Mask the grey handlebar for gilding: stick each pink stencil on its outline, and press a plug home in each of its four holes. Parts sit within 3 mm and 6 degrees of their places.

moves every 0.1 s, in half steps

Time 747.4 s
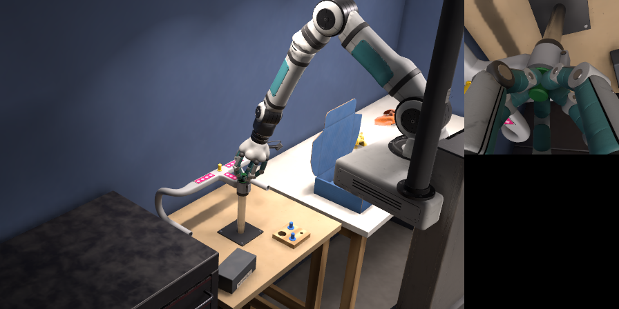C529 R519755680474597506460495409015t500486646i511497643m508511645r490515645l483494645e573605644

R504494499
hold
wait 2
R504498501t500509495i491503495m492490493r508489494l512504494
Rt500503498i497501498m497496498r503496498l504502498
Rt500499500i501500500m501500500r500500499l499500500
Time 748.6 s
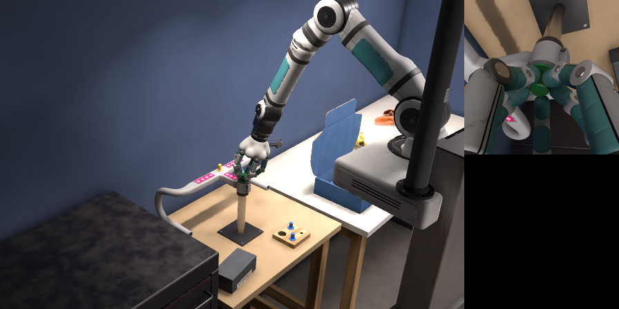C529 R519752680475597506460495409022t500483646i514496644m510514646r487518646l479493646e574603644

R507472498t500491500i509497502m505507500r495507501l491497501
R507472498i508497502m504506500r497504501l494498501
R504472499l498500500
R504478501i503498501r501499500l501501500
R504486501t500499500i502499501r501498500l502501500
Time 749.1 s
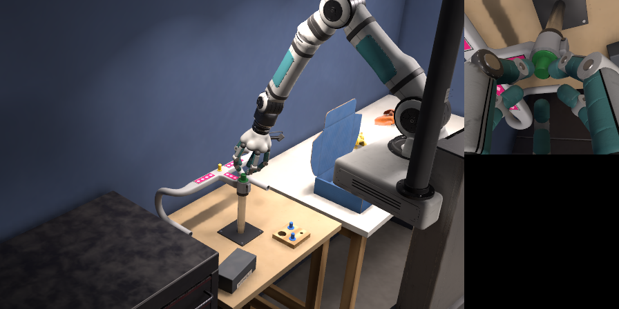C529 R520746680475597506460495409036t500475646i523492646m515520646r484522647l473492646e577599641

hold
Rl502500500
hold
R506500499500502500500t500501500i498501500m499500500r501499500l501500500
R521504505500508498500t500504500i497501500m498497500r502497500l504501500
R543512510503514497500t500502499i495502498m498497498r503496498l504501498
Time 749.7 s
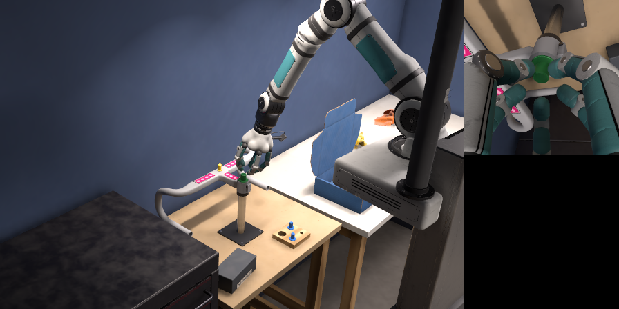C529 R522746680476597506457495410034t500475646i523493647m514520646r485520647l476492646e578598642

R562524517503524497500t500500501i499500500m500500501r501499500l501500500
R575534522505530495500t500499500m501501500
R579548521507534498500t500504499i494502498m497496498r504495498l505502498
R574554516506534499500t500501500i500500501m500500501r500500501l500500501
R555544509506524501500t500501500i498501500m499499500r501499500l501501500
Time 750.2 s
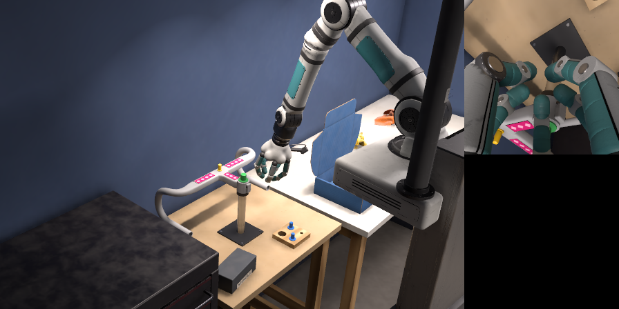C529 R540757685481597517435500424026t500478646i518494645m512517645r488516645l480493645e579602647

R533528502504514501500t500505498i493502497m496494497r504494497l506502497
R521520497501508502500t500499500i501500500m500499500r500499500l500501500
R521518497501506504500t500499501i503499501m501501501r499502501l499500501
R523518499501506504500r497504502
R522516501499508504500
